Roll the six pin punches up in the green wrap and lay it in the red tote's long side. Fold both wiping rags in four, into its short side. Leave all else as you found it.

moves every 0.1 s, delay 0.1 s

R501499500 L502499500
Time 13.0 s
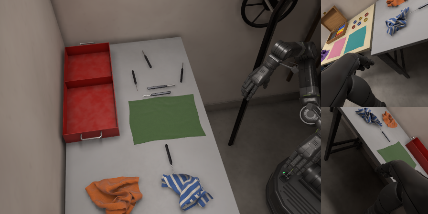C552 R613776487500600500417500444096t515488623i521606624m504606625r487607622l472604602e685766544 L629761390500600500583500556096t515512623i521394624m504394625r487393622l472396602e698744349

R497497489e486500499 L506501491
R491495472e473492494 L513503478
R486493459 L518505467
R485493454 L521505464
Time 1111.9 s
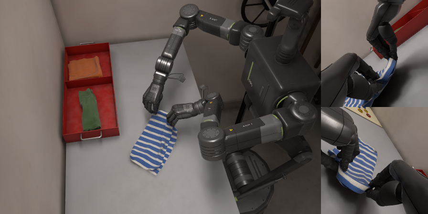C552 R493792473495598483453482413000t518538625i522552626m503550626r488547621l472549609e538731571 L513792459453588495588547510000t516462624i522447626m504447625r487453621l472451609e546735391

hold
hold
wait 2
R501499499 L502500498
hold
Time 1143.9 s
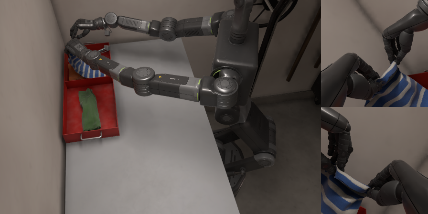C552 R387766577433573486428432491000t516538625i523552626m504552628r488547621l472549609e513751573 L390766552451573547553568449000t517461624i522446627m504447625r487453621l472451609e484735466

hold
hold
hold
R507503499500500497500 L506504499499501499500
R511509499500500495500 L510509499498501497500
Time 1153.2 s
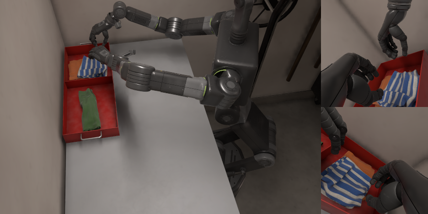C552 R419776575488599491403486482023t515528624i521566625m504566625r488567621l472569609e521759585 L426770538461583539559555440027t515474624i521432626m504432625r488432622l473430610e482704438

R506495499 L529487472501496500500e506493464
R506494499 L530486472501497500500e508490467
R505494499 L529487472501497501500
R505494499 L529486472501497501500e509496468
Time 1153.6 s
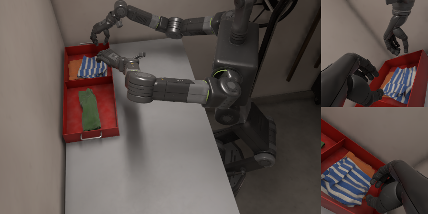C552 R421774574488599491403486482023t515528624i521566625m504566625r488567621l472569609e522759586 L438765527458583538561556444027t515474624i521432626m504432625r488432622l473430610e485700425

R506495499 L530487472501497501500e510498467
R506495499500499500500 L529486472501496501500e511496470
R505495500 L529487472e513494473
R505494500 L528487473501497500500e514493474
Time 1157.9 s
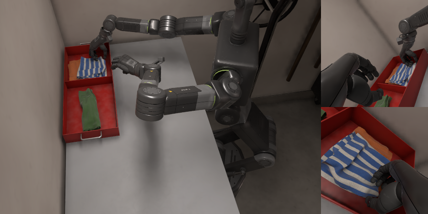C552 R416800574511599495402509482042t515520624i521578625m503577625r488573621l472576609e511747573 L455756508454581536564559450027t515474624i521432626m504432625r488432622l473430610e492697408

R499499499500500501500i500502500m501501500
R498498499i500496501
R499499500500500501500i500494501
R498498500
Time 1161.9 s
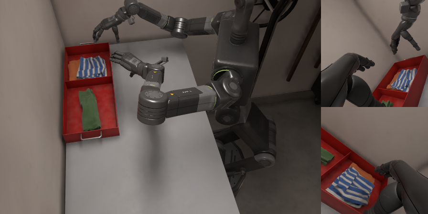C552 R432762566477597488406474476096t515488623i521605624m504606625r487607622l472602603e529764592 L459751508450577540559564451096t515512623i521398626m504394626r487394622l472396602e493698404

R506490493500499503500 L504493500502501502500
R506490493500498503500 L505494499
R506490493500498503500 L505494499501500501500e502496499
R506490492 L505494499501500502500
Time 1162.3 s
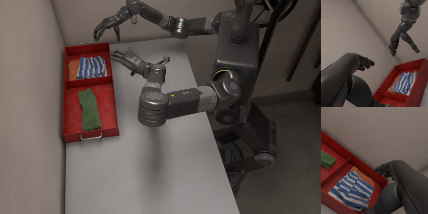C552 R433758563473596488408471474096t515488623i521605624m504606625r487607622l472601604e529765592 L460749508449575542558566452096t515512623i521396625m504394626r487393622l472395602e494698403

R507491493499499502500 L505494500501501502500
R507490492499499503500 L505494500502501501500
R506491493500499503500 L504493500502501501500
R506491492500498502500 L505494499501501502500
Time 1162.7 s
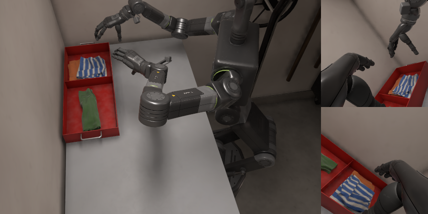C552 R436755560470594487409467473096t515488623i521605624m504606625r487607622l472601604e530766592 L461747508448573545556568453096t515512623i521396625m504394626r487393622l472395602e495698402

R506491493500498502500 L504494499501501502500
R504493495 L503496500
hold
R501499500
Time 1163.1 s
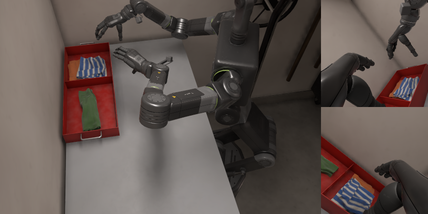C552 R437753558468594487410466472096t515488623i521605624m504606625r487607622l472601604e530765592 L462745508447572546554570453096t515512623i521396625m504394626r487393622l472395602e495698401

hold
hold
hold
hold
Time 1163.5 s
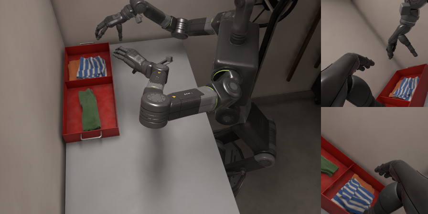C552 R437753558468594487410466472096t515488623i521605624m504606625r487607622l472601604e530765592 L462745508447572546554570453096t515512623i521396625m504394626r487393622l472395602e495698401

hold
hold
hold
hold
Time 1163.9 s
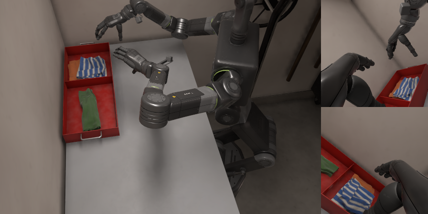C552 R437753558468594487410466472096t515488623i521605624m504606625r487607622l472601604e530765592 L462745508447572546554570453096t515512623i521396625m504394626r487393622l472395602e495698401

hold
hold
hold
hold
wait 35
done
